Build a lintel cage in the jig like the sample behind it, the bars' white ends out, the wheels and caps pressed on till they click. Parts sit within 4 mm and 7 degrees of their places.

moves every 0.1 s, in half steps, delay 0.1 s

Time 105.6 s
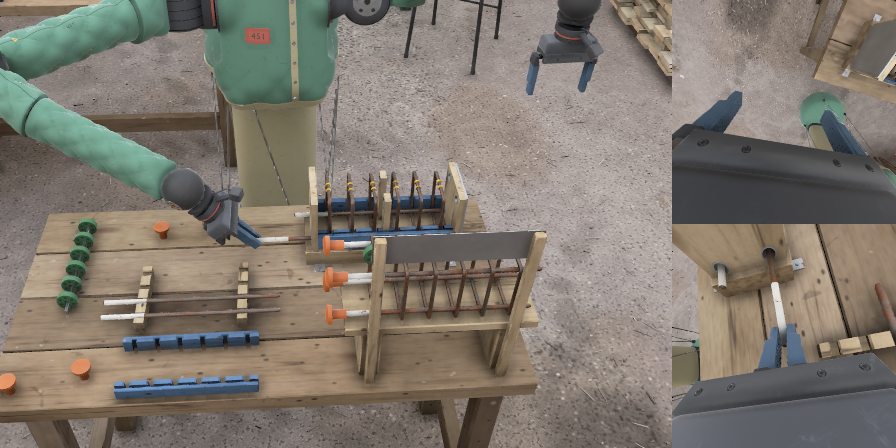C543 R459775535567574505508500400009e312692578 L623707590500600500401500487110e647666714

R572498507e567490453
R574496507e567486455
R566496505e561492461
R554498505e553498467
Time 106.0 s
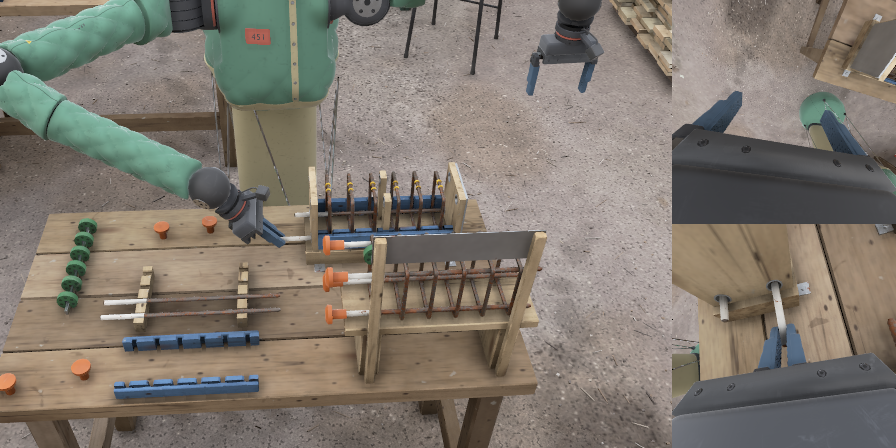C543 R473775537566575505508500400009e324689570 L623708590500600500401500487110e647666714

R544498503e545502473
R530498503e532504481
R516498502e522508488
R508496500e514508492
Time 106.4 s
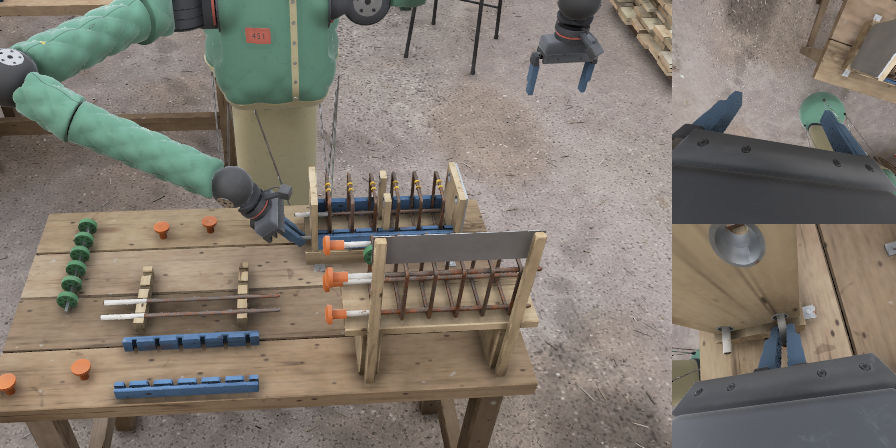C543 R484775537566575505508500400009e333687564 L623708590500600500401500487110e647665714

Re510510494
hold
hold
R504498500
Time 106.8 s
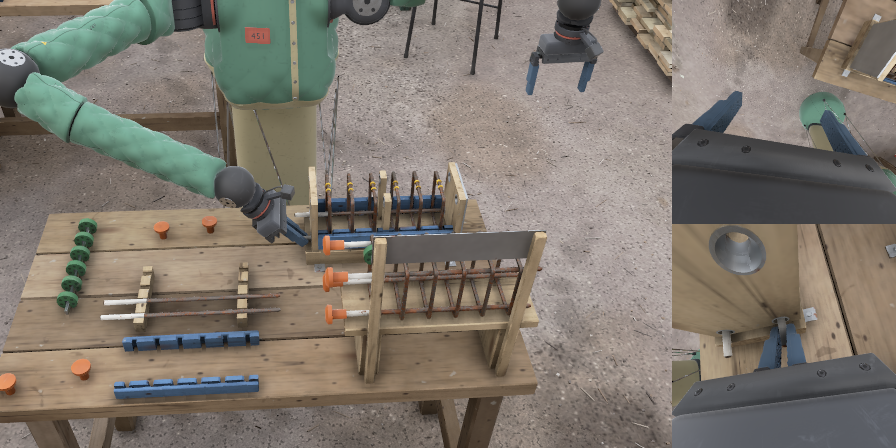C543 R484775537566575506508501400009e334687564 L623707590500600500401500487110e647665714

hold
R498498502500500500500
hold
hold
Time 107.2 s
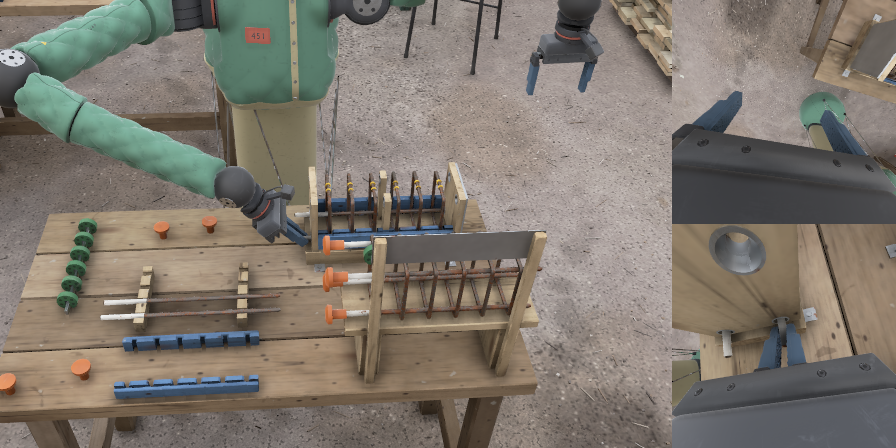C543 R484775537566575506508501400009e334687564 L623707590500600500401500487110e647665714

hold
R498496502
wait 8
R498496502500500500517
hold
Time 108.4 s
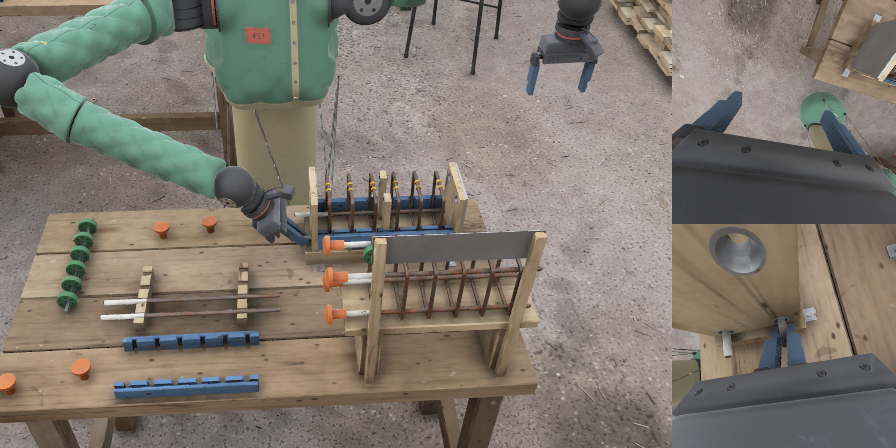C543 R484775537566575506508501400009e334687564 L623707590500600500401500487110e647665714

R498498502
hold
R494494500500500498500
R484484498
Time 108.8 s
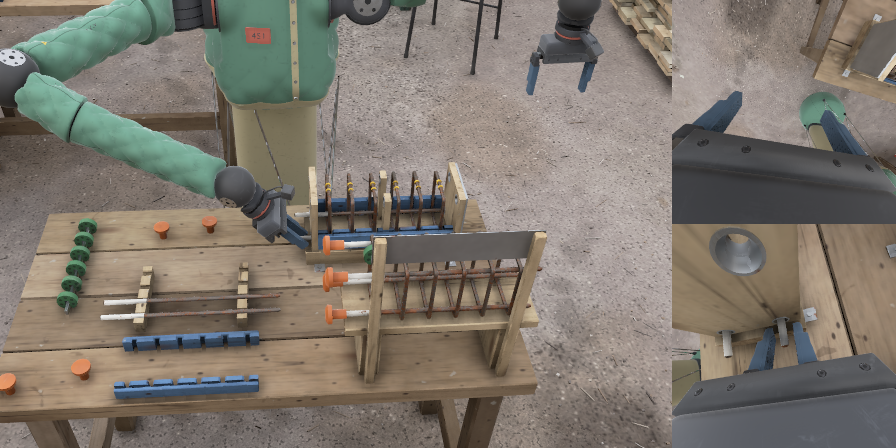C543 R484775537566575506508501400026e334687564 L623707590500600500401500487110e647665714

R466476495498502498504
R446470487
R427468473
R419472462e447522533
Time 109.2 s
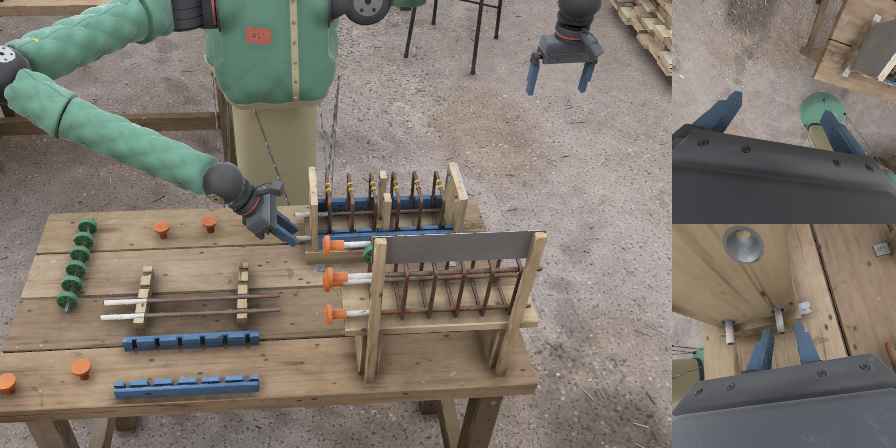C543 R477771536567574504507500400030e326687568 L623707590500600500401500487110e647665714

R411480452e447524535
R411486448e453526533
R409490444e455526533
R411488444e467522527
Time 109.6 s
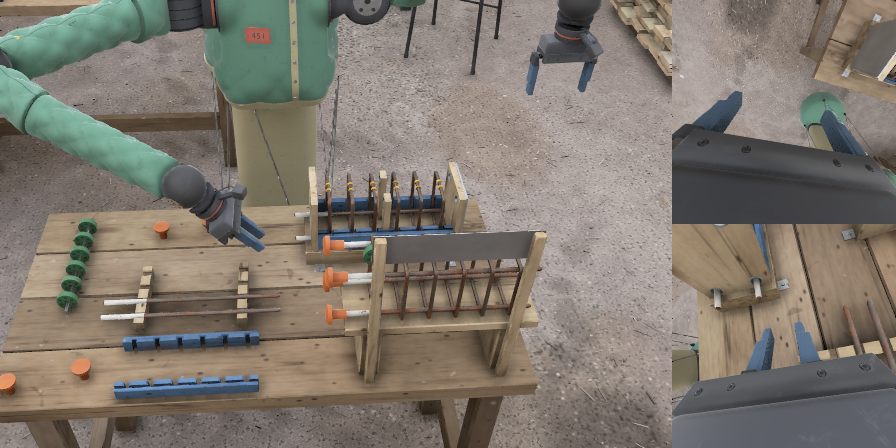C543 R459767525567574505507500400030e313691577 L623707590500600500401500487110e647665714

R409490442e470520525
R411490442500500498500e476518520
R411492442
R411494444
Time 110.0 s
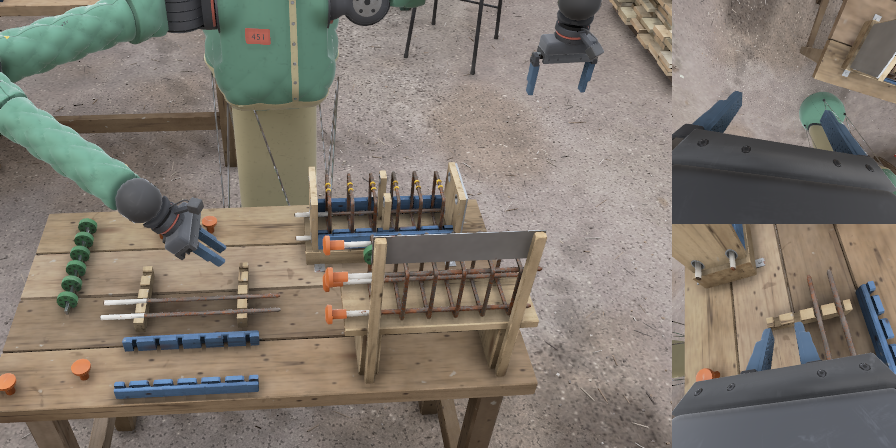C543 R439765512567574505507500400030e304695585 L623707590500600500401500487110e647666714

R411496446
R417506454
R429514465e494512506
R439520475
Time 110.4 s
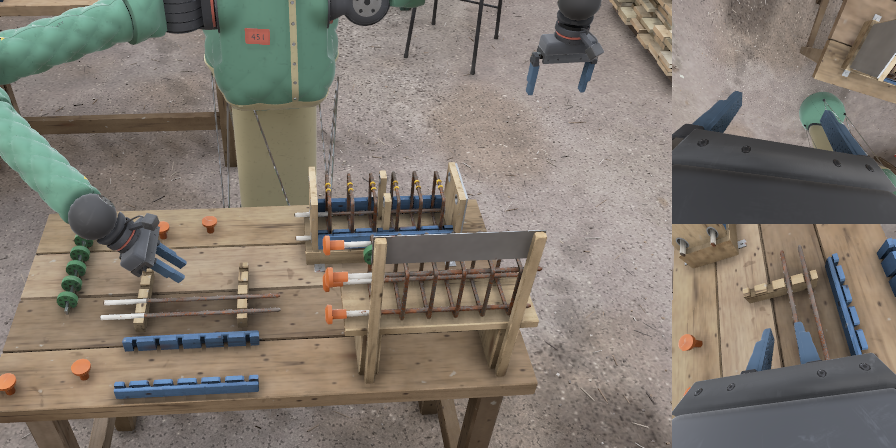C543 R420765500568574505507500400030e299698589 L623707590500600500401500487110e647666714

R452520485
R466516493
R480512498
R492504500
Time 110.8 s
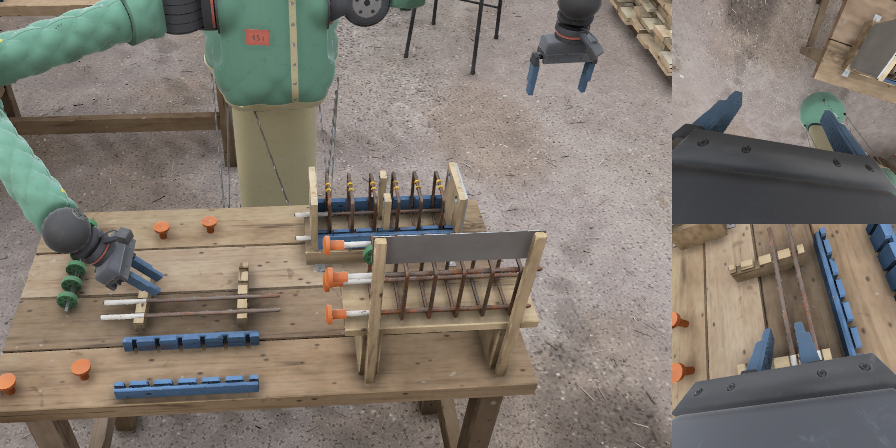C543 R410769496568574505507500400030e297701592 L623707590500600500401500487110e647666714

R496500500
hold
hold
R502506502
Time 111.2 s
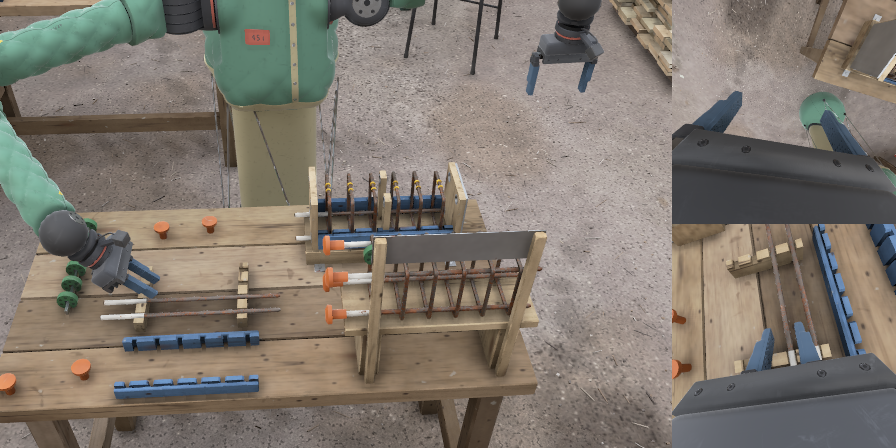C543 R409770496567574505507500400030e297701592 L623707590500600500401500487110e647666714

R504516502
R506524502
R506530502
R508534500500498502500
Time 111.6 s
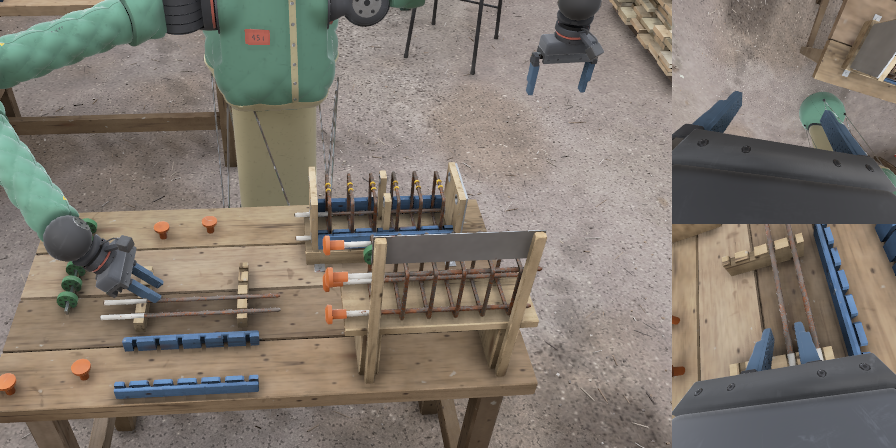C543 R410775496567574505507500400030e298703591 L623707590500600500401500487110e647666714

R508532500
R506524502
R502516502
R502506502
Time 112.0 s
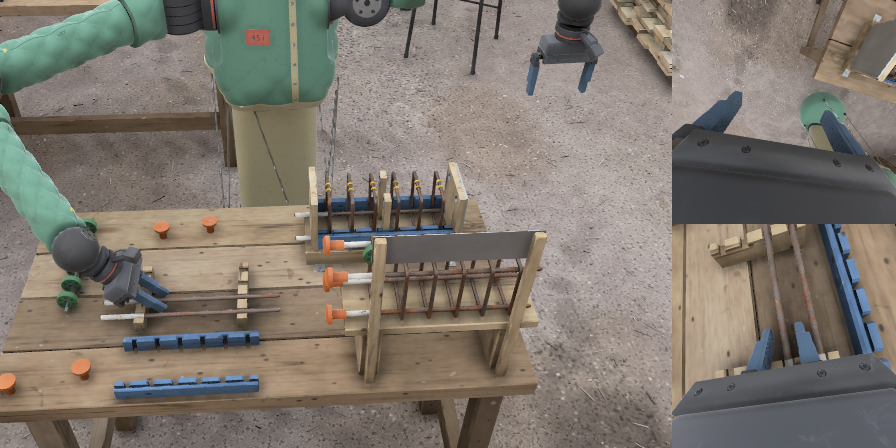C543 R412782496567574506508500400030e300705589 L623707590500600500401500487110e647666714

R500500502
hold
R498498500498500500470
hold
R498498502
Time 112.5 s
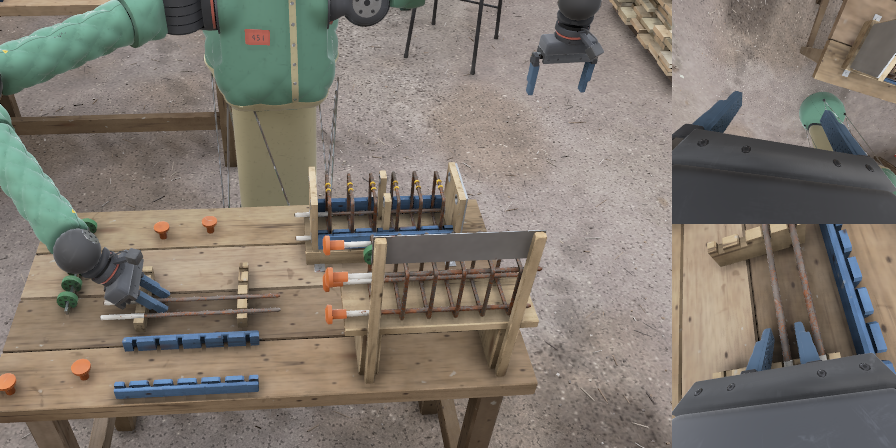C543 R412782495567574505508500400030e300706589 L623707590500600500401500487110e647666714

hold
hold
hold
hold
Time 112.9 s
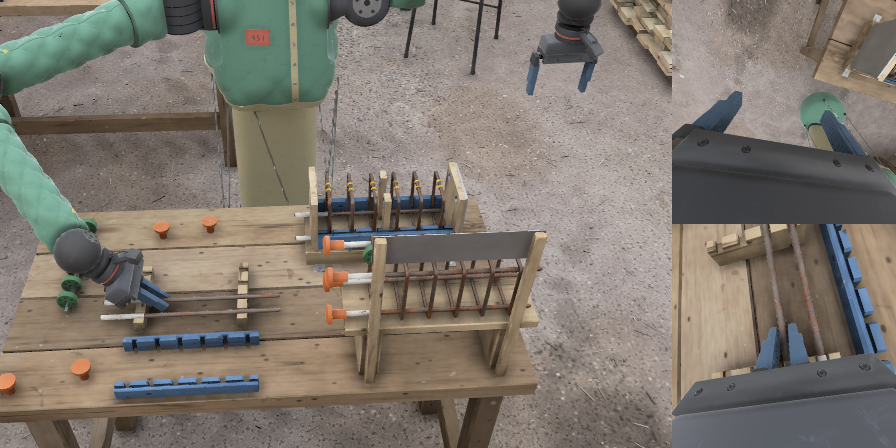C543 R412782496567574505508499400009e300706589 L623707590500600500401500487110e647666714

hold
R498494502
R498482502
R498466504e504486494 Le498488486
R500452516
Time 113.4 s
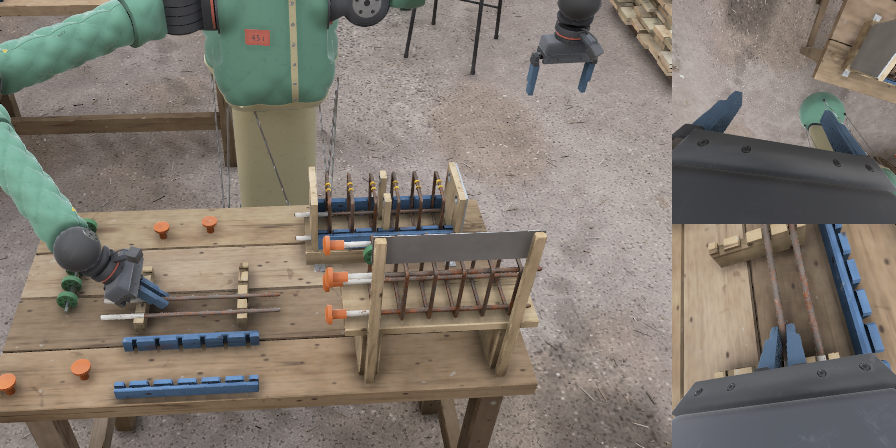C543 R412780496566575505508499400009e300705589 L623707590500600500401500487110e647666714

R501446532
R501446552
R501450570502500498500
R504454586e469482539
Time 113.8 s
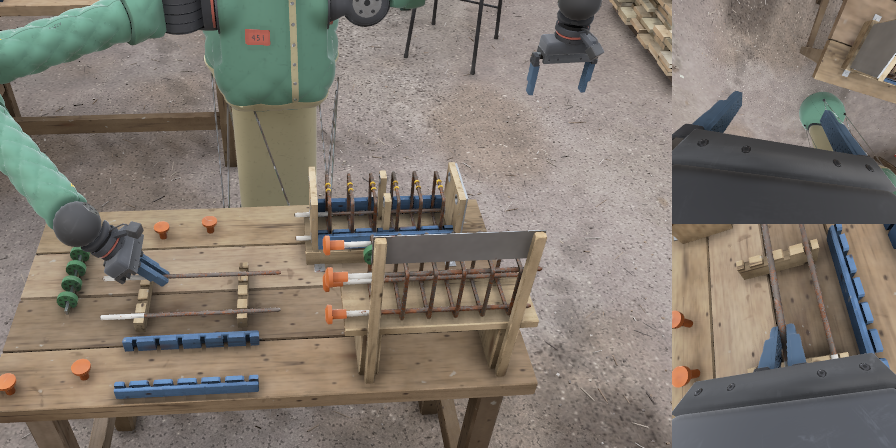C543 R413770504566575505508499400009e295700593 L623707590500600500401500487110e647666714

R504458596e465482545
R504460600e465490547
R506460604e467492547
R506464602e471496545
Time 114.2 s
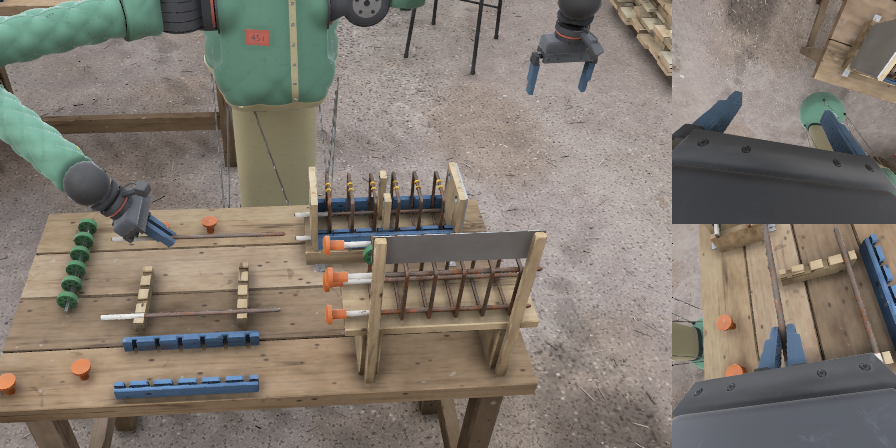C543 R414761525566575505508500400009e287696605 L623707590500600500401500487110e647666714

R506460602e469496549
R510464590e479498536
R515470576e488496522
R521478556
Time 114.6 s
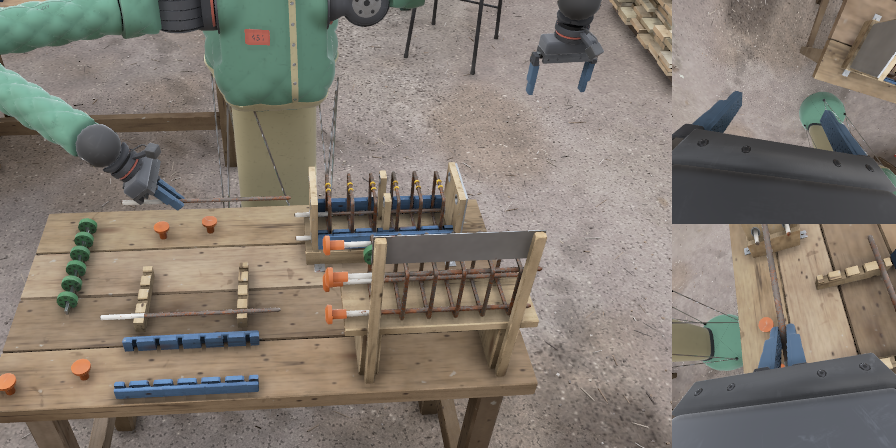C543 R417754545566575505508500400009e279695616 L623707590500600500401500487110e647666714

R527482537
R524486522500500498500
R516492512
R508494506
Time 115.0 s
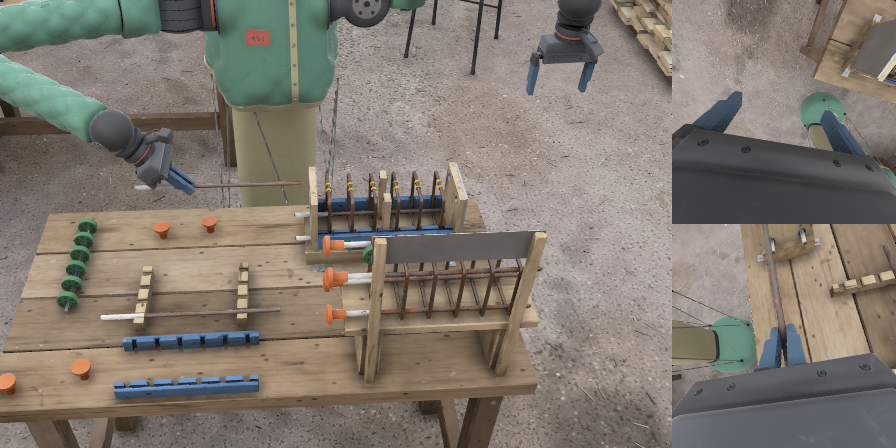C543 R422751552566575505508500400009e279694617 L623707590500600500401500487110e647666714

hold
R500496502
hold
hold
hold
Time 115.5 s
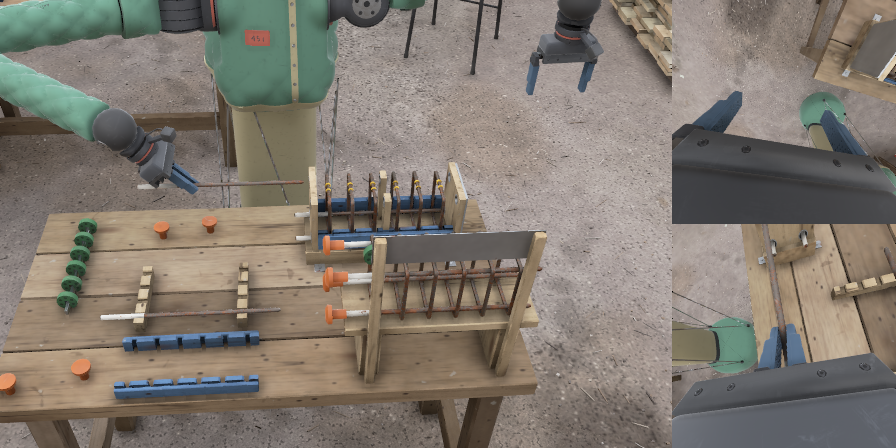C543 R423751553566575505508500400009e280694616 L623707590500600500401500487110e647666714

R504498502500500498500e510488486
R512498502e510488482
R522496504
R528500505
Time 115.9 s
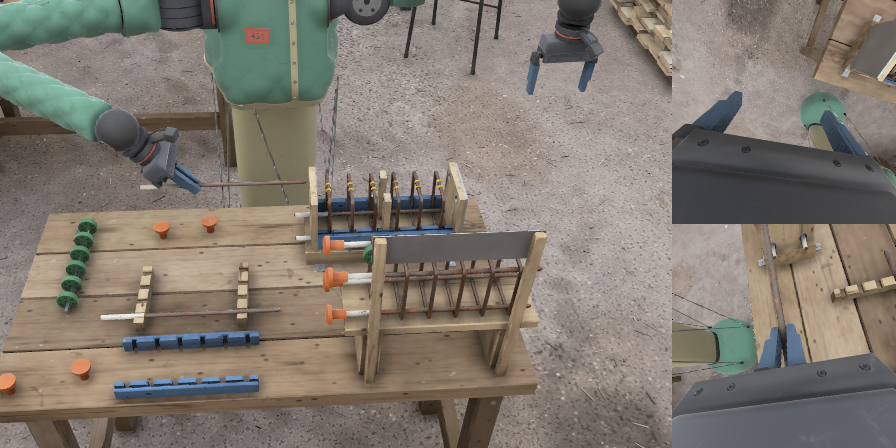C543 R425751553567574505508500400009e281692615 L623707590500600500401500487110e647666714

R542496505
R556496505
R572496507500500498500
R580496508e555480429
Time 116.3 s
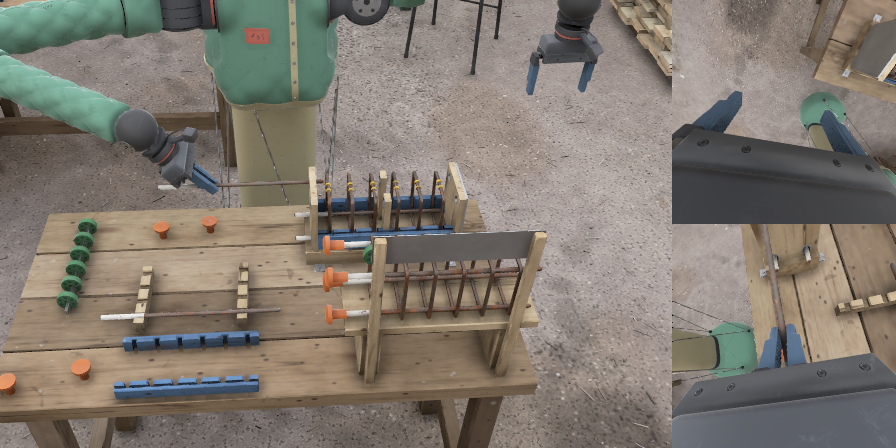C543 R436751553567574505508500400009e286690606 L623707590500600500401500487110e647666714

R586496510e563476425
R586494510e567478427
R584496510e571484429
R576494508e569484437
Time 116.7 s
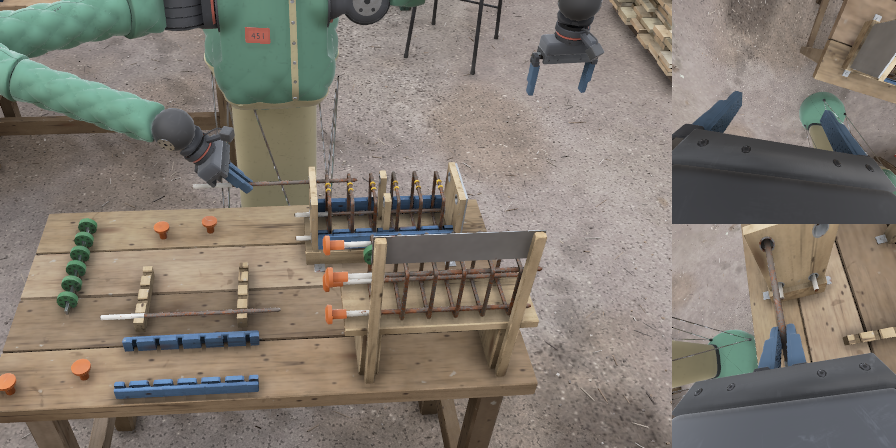C543 R455751555567574505508500400009e299685591 L623708590500600500401500487110e647666714

R572494509
R568496509
R566496509
R564496507e567488453
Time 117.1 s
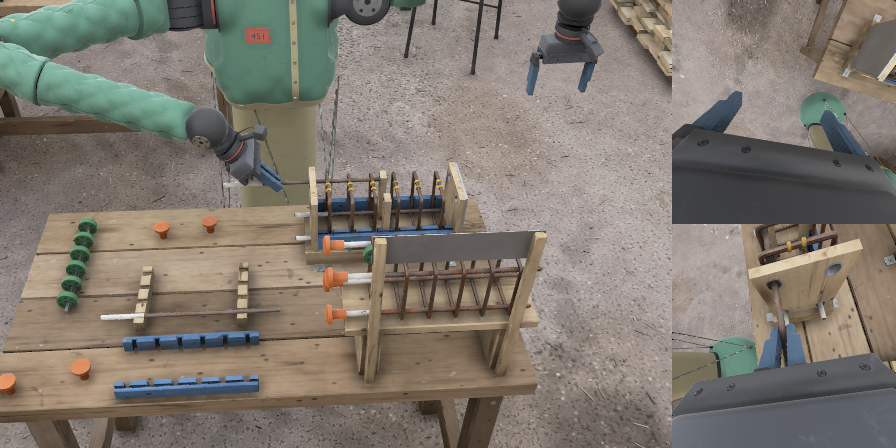C543 R472751556567574505508500400009e313681579 L623707590500600500401500487110e647666714

R548496505
R530496505
R514496504
R506496502500500500510
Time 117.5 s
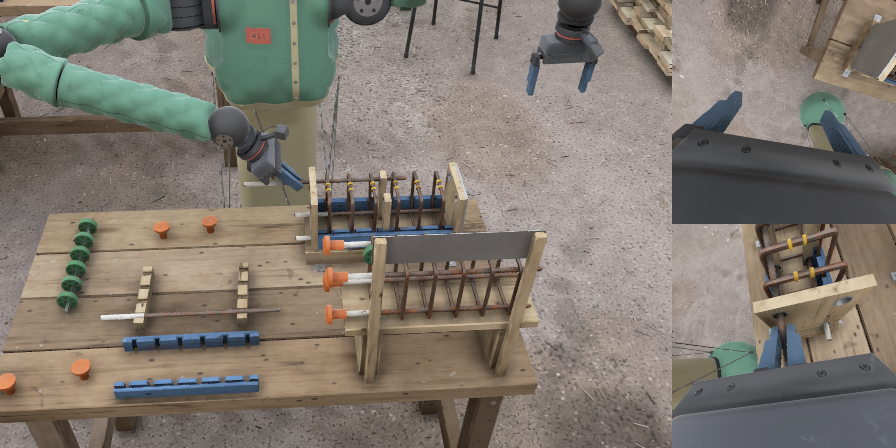C543 R482751557567574505508500400009e323678572 L623708590500600500401500487110e647666714

hold
hold
R498498502500500498500
R496498502
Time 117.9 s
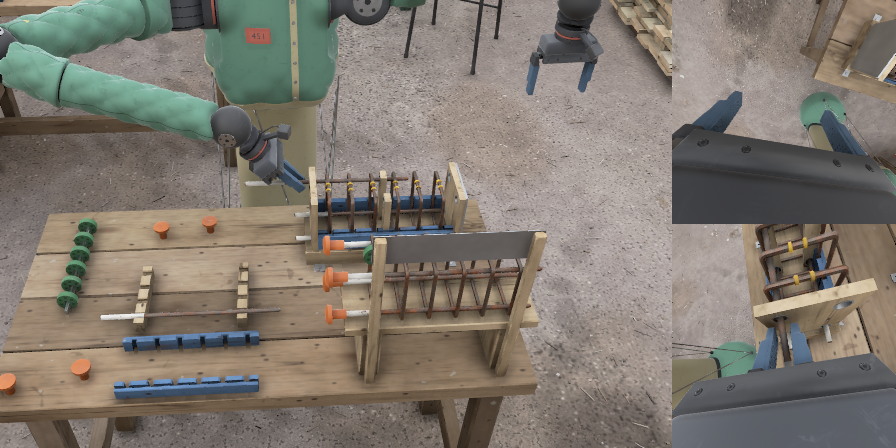C543 R482751557567574505508500400019e324678571 L623707590500600500401500487110e647665714

R480498500
R462498499
R438498497e451516531
R420498498e439520543
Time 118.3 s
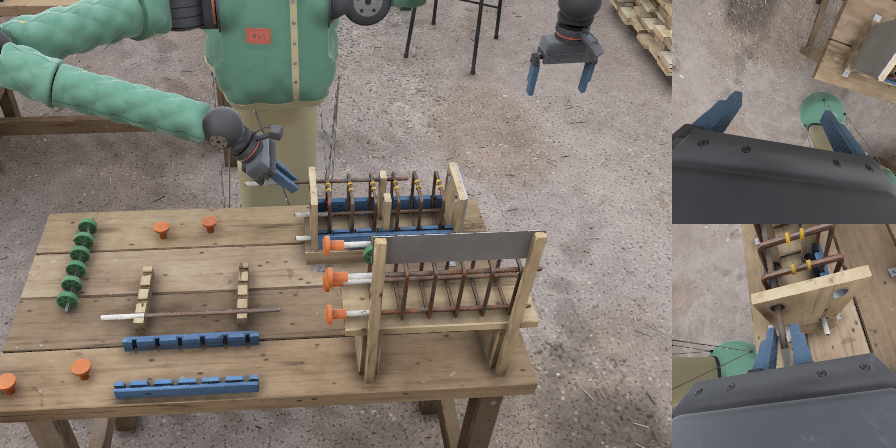C543 R477751557567574505508500400019e320679574 L623708590500600500401500487110e647666714

R416496498e433522549
R420498496
R442498497
R464500499
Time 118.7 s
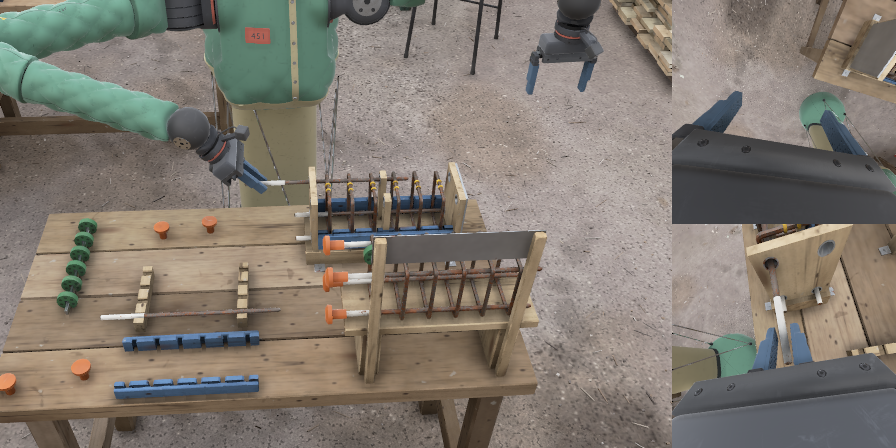C543 R459751555567574505508500400019e305683585 L623707590500600500401500487110e647666714

R480498500
R490498500
hold
hold
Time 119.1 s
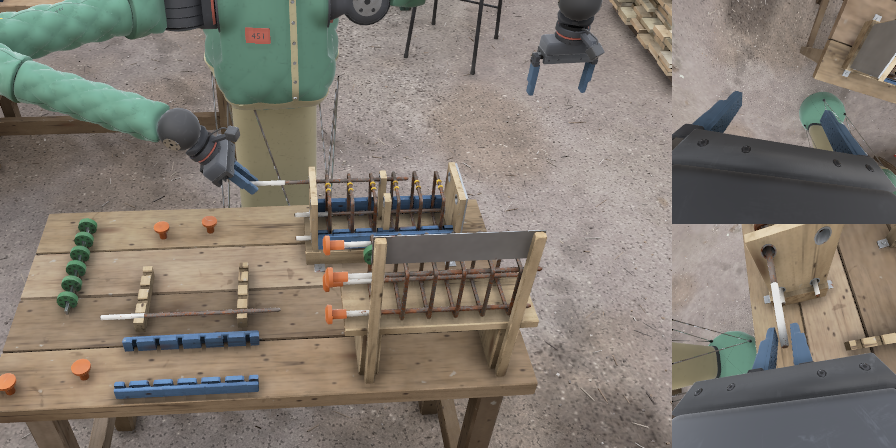C543 R456751555567574505508500400019e301685589 L623708590500600500401500487110e647666714

R498496502500500500481
hold
R498498502
hold
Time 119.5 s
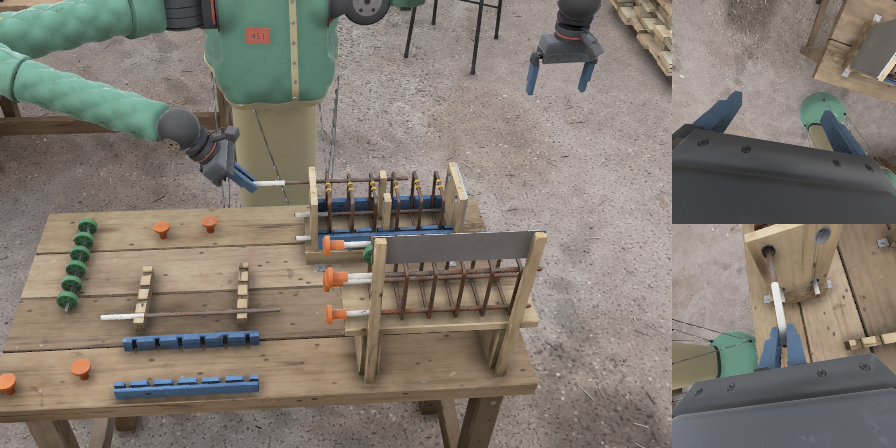C543 R456751555567574505508500400009e301685589 L623707590500600500401500487110e647666714

R500498502
R514498504
R534498505
R558498507e555484451
R574498507e567476443
